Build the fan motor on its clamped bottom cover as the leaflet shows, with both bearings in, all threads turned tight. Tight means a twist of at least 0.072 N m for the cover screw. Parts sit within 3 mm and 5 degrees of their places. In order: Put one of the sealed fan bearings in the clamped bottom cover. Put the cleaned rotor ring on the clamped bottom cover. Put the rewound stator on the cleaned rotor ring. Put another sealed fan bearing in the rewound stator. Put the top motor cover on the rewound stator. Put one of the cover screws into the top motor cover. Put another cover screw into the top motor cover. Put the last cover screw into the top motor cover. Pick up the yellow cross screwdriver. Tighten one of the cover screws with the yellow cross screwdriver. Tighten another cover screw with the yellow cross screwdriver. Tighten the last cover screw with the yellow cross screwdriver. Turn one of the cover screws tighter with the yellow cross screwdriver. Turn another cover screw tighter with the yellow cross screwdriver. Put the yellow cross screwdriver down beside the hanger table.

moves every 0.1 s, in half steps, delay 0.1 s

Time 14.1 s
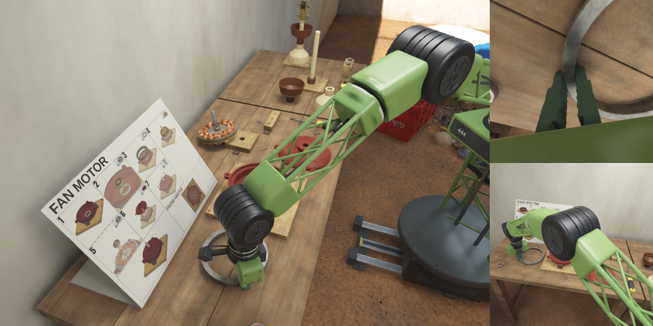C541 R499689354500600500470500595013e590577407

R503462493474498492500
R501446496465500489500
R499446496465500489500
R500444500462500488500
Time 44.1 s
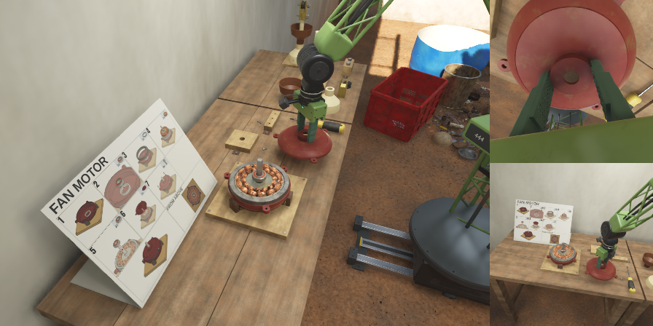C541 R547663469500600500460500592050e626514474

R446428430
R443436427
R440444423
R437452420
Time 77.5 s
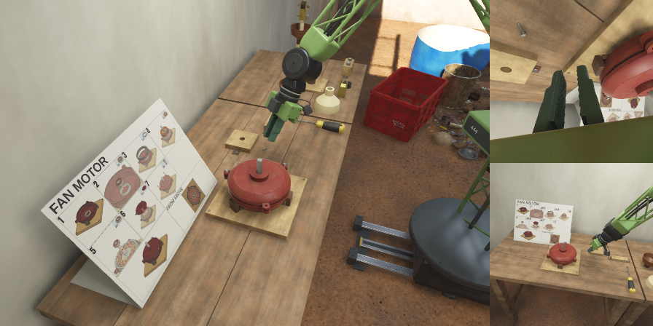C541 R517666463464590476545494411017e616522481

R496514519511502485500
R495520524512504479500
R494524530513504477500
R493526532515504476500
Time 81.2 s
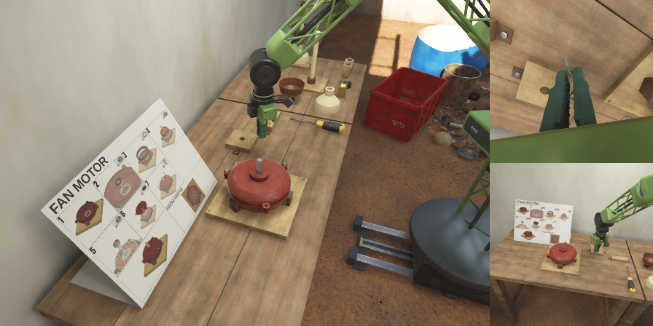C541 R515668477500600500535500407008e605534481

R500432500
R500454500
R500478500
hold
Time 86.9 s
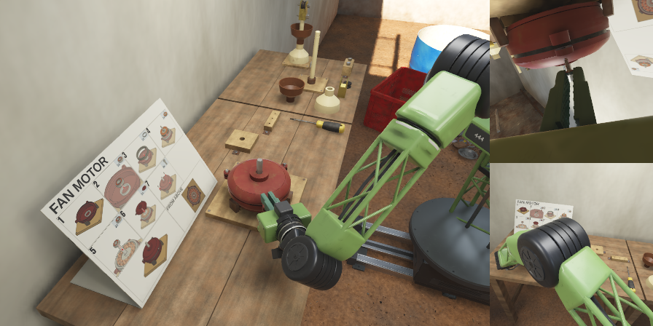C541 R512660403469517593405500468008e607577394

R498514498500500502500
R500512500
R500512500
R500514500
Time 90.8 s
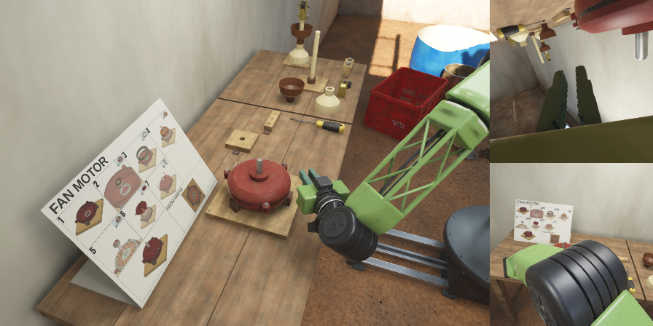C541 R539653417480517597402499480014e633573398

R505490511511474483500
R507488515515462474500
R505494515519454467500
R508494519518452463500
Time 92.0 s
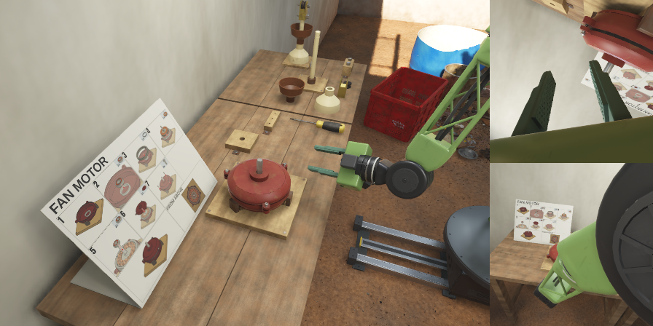C541 R544652428419525554472564428047e649536417

R518502527521452465500
R516504527521452465500
R517506529523452466500
R519506529524450468500
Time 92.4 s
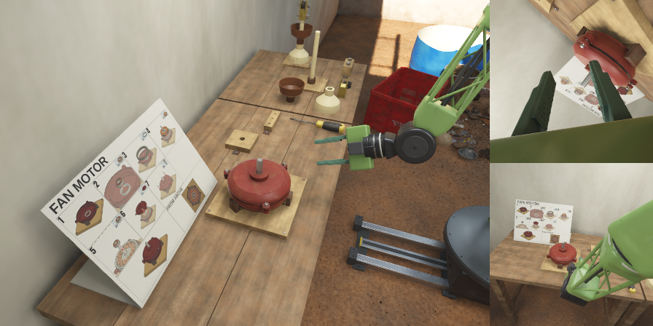C541 R548652434413543526521578441047e656523436

R518506527526450470500
R521506528528450471500
R519506529529450473500
R519506531529452473500
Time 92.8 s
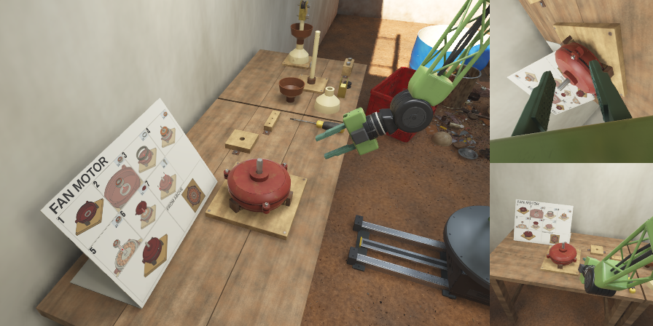C541 R552654439418556507552579467047e659517446

R519504529531452475500
R521504528534452476500
R519506531536452478500
R519508529536452480500
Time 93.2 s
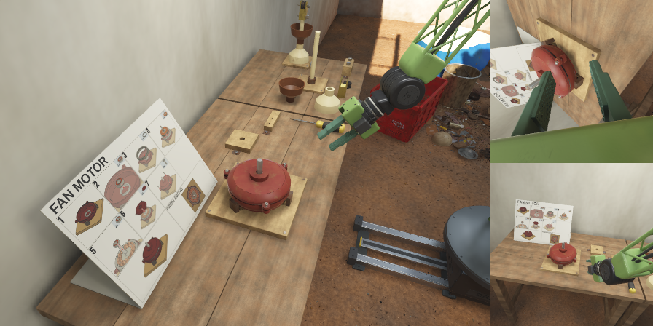C541 R557655447431572494571569513047e663512458

R518506527536454480500
R518506527537456482500
R518506525535458482500
R516506525535460482500
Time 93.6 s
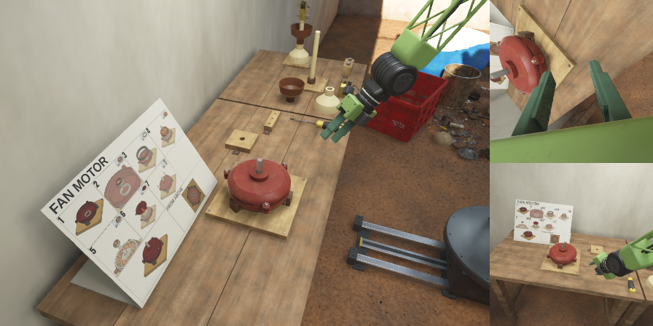C541 R561657453444583494568549555047e664511462

R516506525539458481500
R519506529543456480500
R519506529545456482500
R519506529545458480500
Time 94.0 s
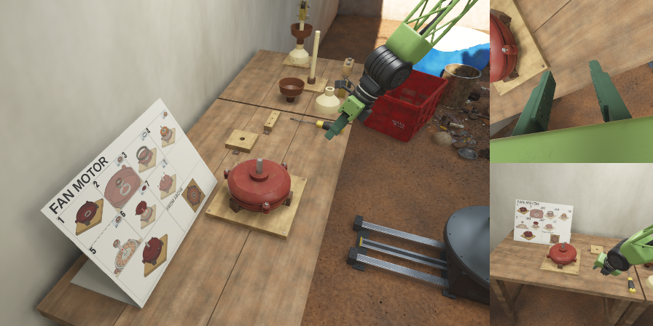C541 R565658459457590504550520584047e664511461

R517506529545458480500
R515506529547458479500
R517506529547458479500
R516506527549458479500
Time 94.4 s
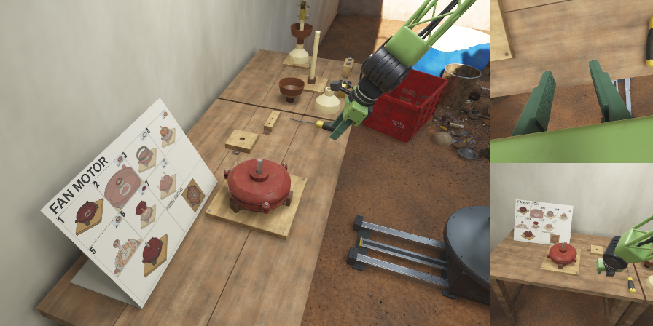C541 R568659465466591523521483596047e663512458

R517504529549460479500
R517506529548462477500
R517506529548462477500
R514506528550462477500
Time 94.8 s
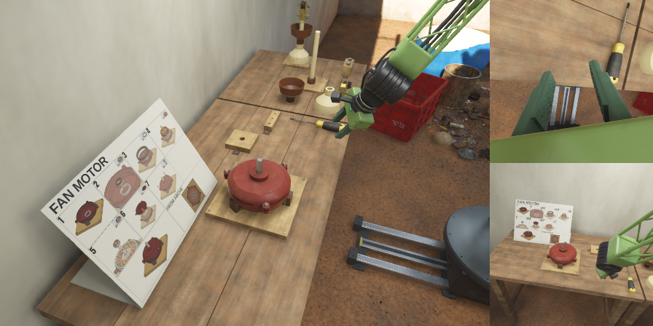C541 R572660471470584545487450585047e660515453

R514504528550462477500
R514504528550462477500
R516504525550462477500
R514506526550464477500
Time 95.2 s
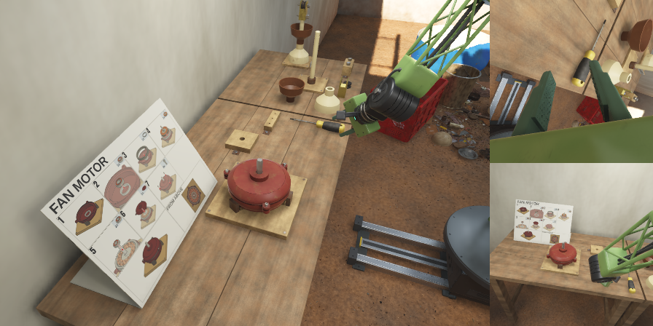C541 R575661477467569565455428553047e656520447

R514506528550464477500
R514506528550464475500
R514504526550464475500
R514506526550464477500
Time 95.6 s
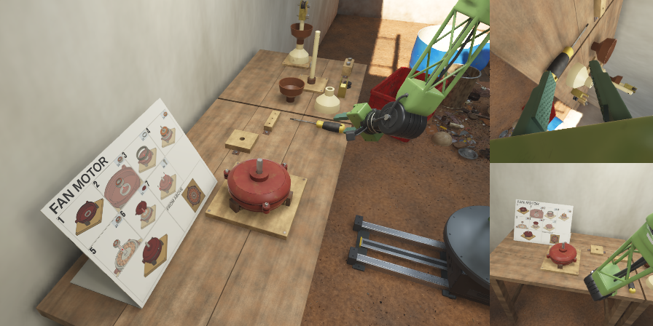C541 R578662483458549576432427510047e650526444

R514508528550464477500
R514508528548462477500
R514510528548462477500
R515510529549462479500
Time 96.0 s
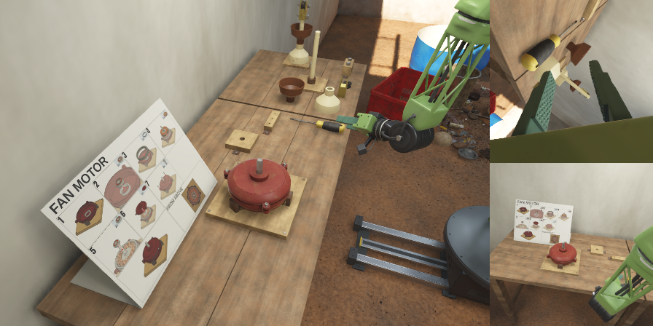C541 R581664489443530577424445465047e643534446

R515512529549460479500
R517514531549458481500
R518518533548456483500
R518526535544456486500
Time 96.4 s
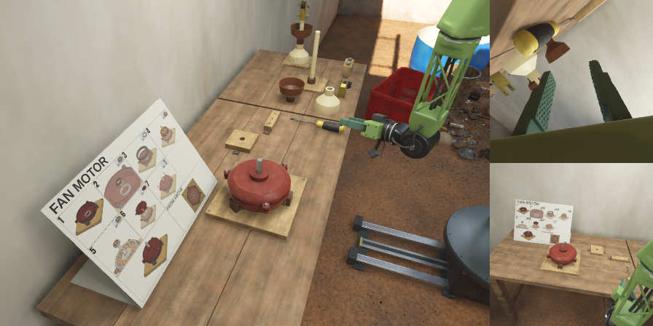C541 R584666495425514564435475428047e634544457

R518530535539458491500
R516534527528468496500
R512534518514482497500
R506524509
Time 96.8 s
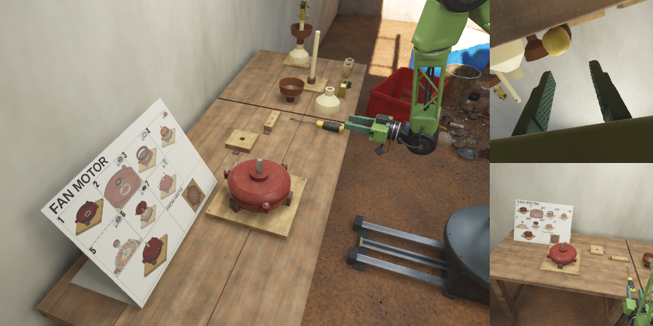C541 R588672501411506546454498411047e626554472

hold
hold
hold
hold
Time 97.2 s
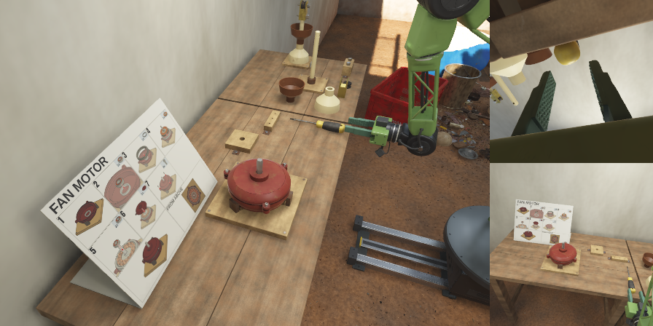C541 R588675502410505543456500410047e624558475

hold
R498500500
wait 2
R498502500
R491516504
R481530508502500498500
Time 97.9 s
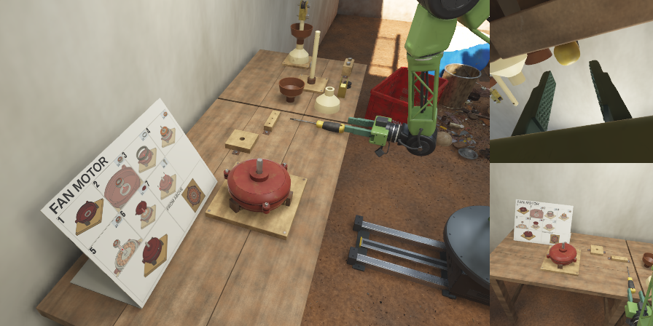C541 R588675502410505543456500410047e623559476

R472530514
R469518515500500500500
R471510515
R474504512
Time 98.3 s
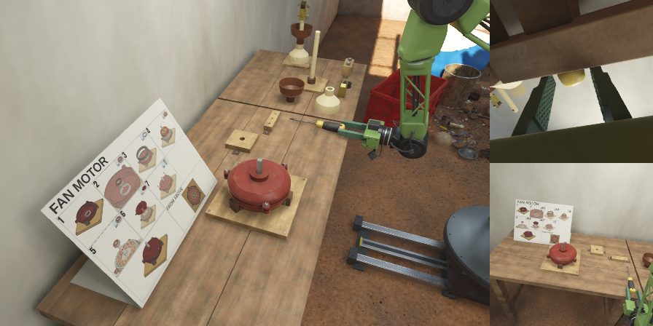C541 R582681505410506544456500410047e621563479

R485502507
hold
R500500500
R500498500500500500460
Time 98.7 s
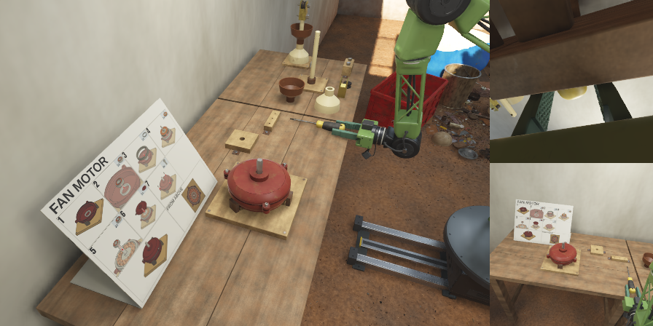C541 R579681506410506544456500410047e621563480

R500500500500500500460
R500500500500500500460
R500500500500500500463
hold
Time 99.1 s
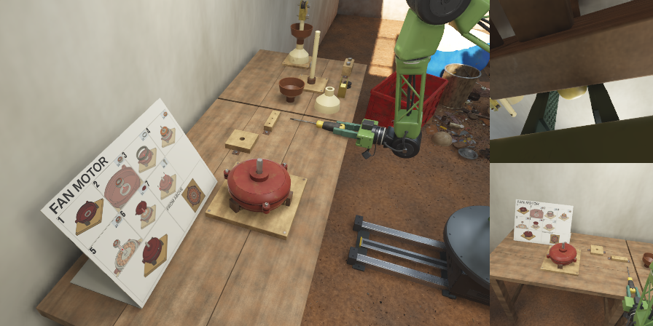C541 R579681506410506544456500410033e621563480

hold
hold
hold
R502480500
R504458499
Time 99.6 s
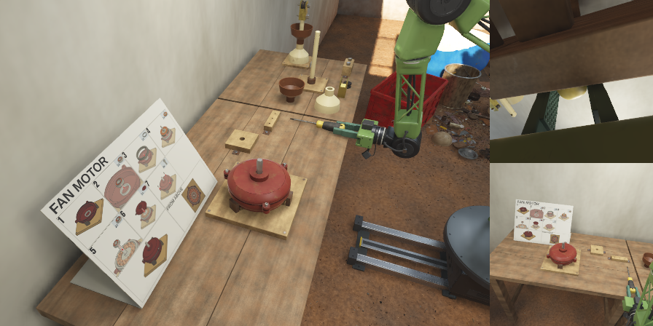C541 R579681506410506544456500410032e621563480

R506444499
R503446497
R502450498
R502462500
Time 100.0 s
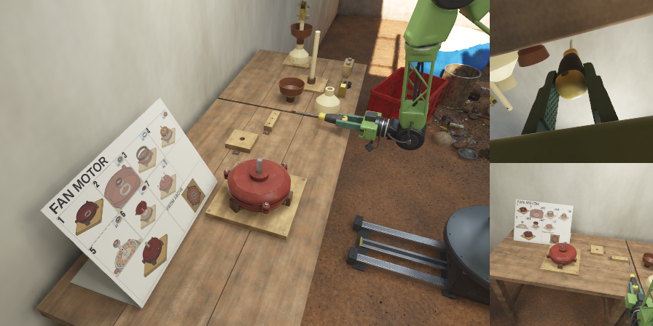C541 R580671506410506544456500410032e628552479

R500482500
hold
hold
hold
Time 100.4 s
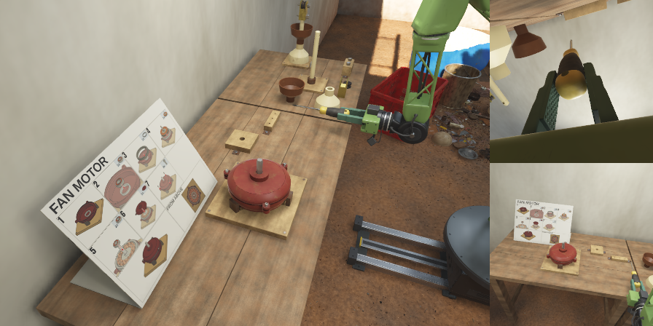C541 R580666506410506544456500410032e631547479

B501499500
B508494500
B521486500
B534479499
B540474499
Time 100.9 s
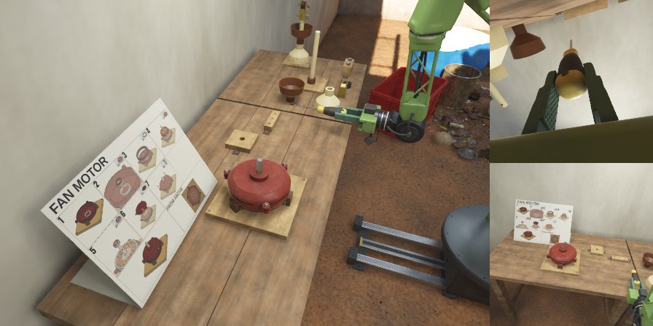C541 R574666508410506544456500410032e622547482

B539474499
B531480499
B518488500
hold
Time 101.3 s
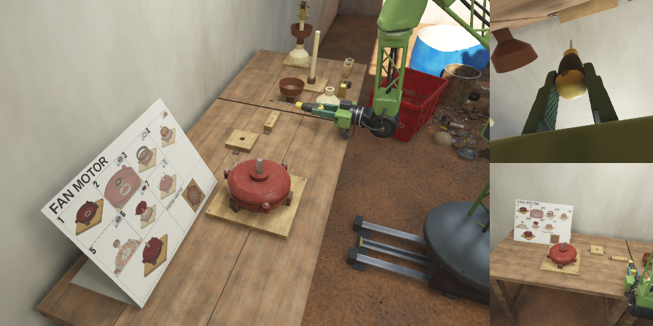C541 R557666516410506544456500410032e607547489

hold
hold
hold
hold
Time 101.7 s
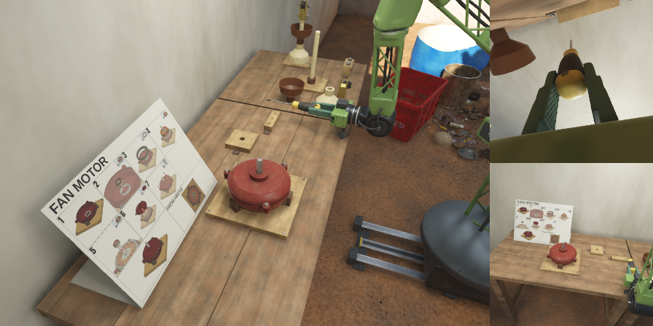C541 R557666516410506544456500410032e608547488

hold
R500472480494500491500
R499446459490502482500
R502432444487502476500
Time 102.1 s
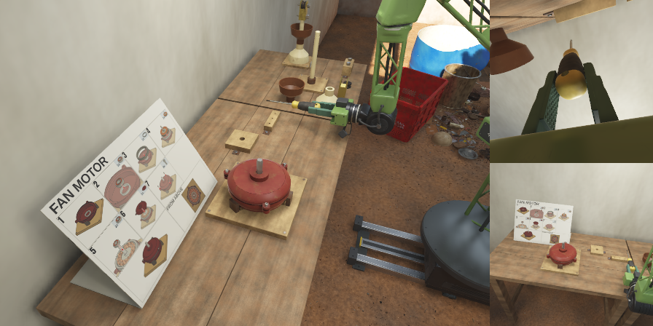C541 R556662513411511544456500410032e610543487

R496444444486502472500
R495442440486502472500
R492440434483502471500
R486440429483502469500
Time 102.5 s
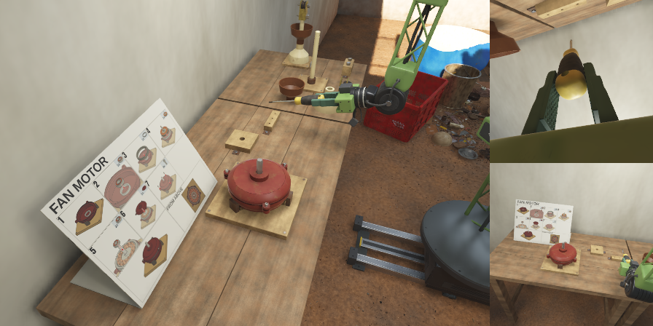C541 R556650500416533543454499411032e631519475

R485438425480502467500
R486446427481500469500
R485456442484500473500
R485466452487500478500
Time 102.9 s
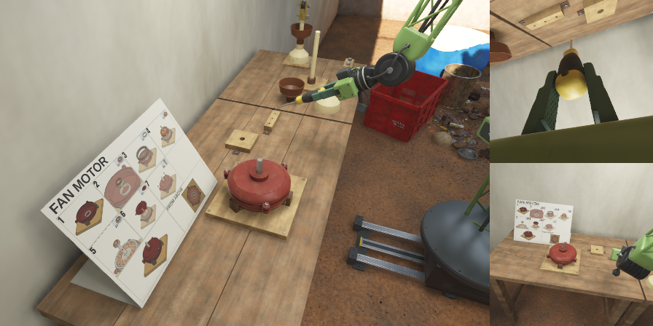C541 R553638485427556538453498412032e653502468

R486470456489502480500
R487472460490502484500
R486478466491500486500
R488482472493500485500
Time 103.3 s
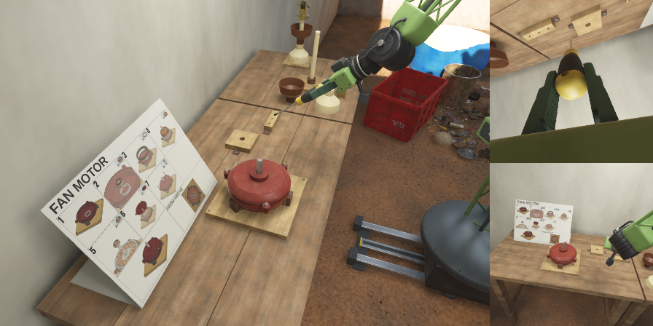C541 R550631476436569534452498413032e661497466

R490482472493500485500
R489480470493500487500
R487480470491502488500
R487482470491502486500
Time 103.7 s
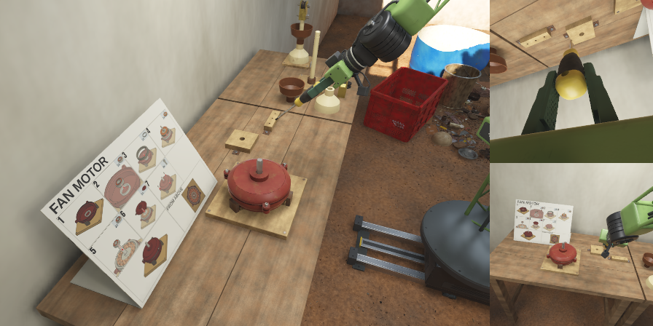C541 R547627469445578529451498413032e663496465

R485484471493500485500
R485484471493500485500
R485486469493502485500
R485484469490502484500
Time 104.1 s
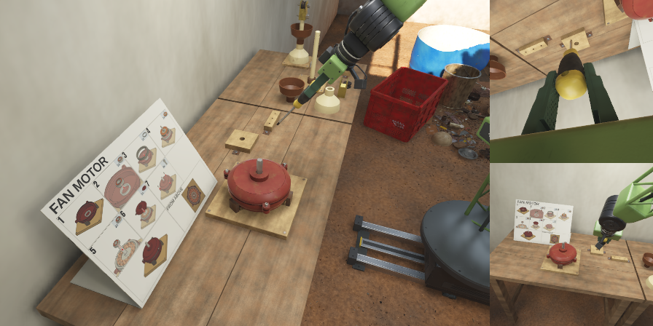C541 R544624463453585526450499413032e662497464

R479482462487500480500
R475482454487500476500
R470484447486502474500
R463484436481502469500
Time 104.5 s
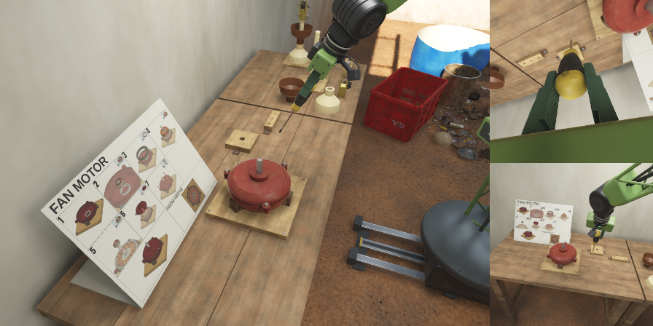C541 R540620454468593518449499414032e658499462

R458486430478502464500
R454496430477502462500
R458506440480502466500
R475520462487502478500
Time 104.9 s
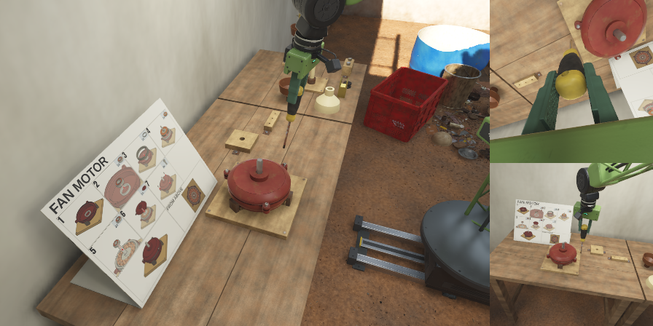C541 R531618440493600504448500415032e643510459

R492528481
R501518496
hold
hold
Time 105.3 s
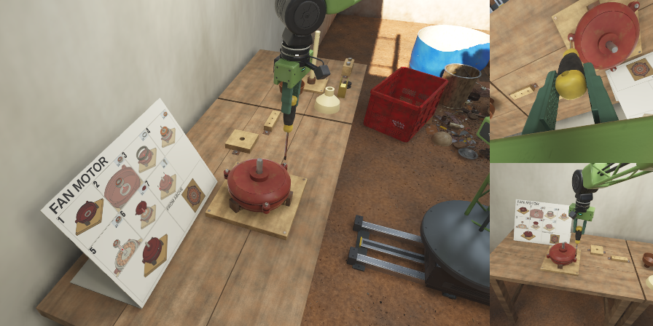C541 R529622436500600500447500415032e635517457

R500500500
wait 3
R502500500
hold
hold
